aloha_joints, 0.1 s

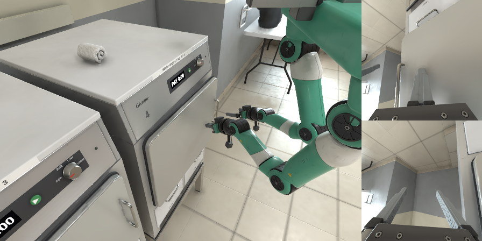R joints 60 -41 118 6 -18 -7, 134 -417 736, 46 -73 -51, 85 53 0, 79. L joints -56 9 96 0 -50 0, 285 -226 788, 45 -68 -57, 83 55 0, 0. Torso joints 198. Base. Camera 326 563 1465, 9 -77 -64, -99 -11 -2
[-0.980, 0.154, 1.678, 0.003, -0.872, -0.004, 0.00, 1.047, -0.719, 2.068, 0.104, -0.309, -0.117, 0.99, 0.198, 0.000, 0.000, 0.000]

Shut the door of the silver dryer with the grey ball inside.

[-0.955, 0.238, 1.570, 0.011, -0.845, -0.014, 0.00, 1.047, -0.718, 2.067, 0.105, -0.309, -0.118, 0.99, 0.198, 0.000, 0.000, 0.000]
